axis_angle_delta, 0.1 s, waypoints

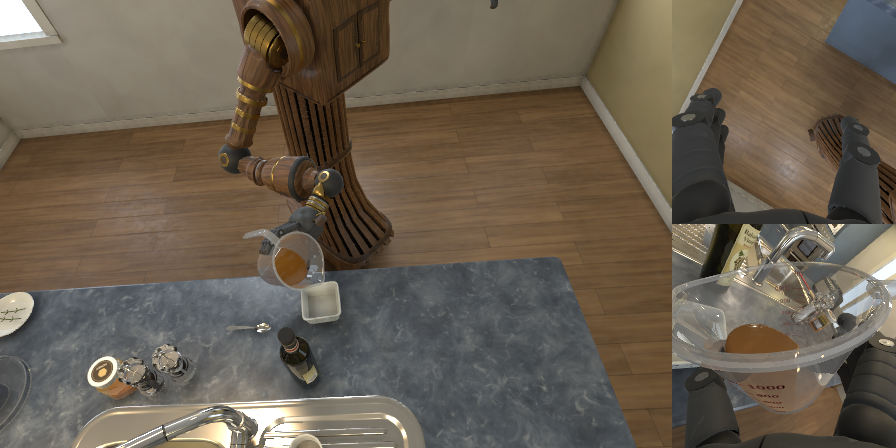R 406 -572 154, 22 -93 -28, -60 -36 72, 116, tips 0 -72 146, 23 65 146, 0 62 147, -23 60 147. L 418 370 437, 43 -5 -90, -30 -95 -9, 126, tips 0 76 145, 23 -74 147, 0 -74 147, -23 -74 147. Camera 932 -810 1022, -47 37 -80, 72 69 -10

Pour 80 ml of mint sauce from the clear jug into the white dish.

right position: -1.4 -1.4 -2.2; rotation: -0.24 0.88 -0.42 3.1; gripper: 10.1; thumb: 0.0 2.4 0.6; index: 0.0 -1.7 0.2; middle: 0.0 -2.0 0.2; ring: 0.0 -1.7 0.2
left position: 0.0 0.2 -0.1; rotation: -0.64 -0.17 0.75 0.1
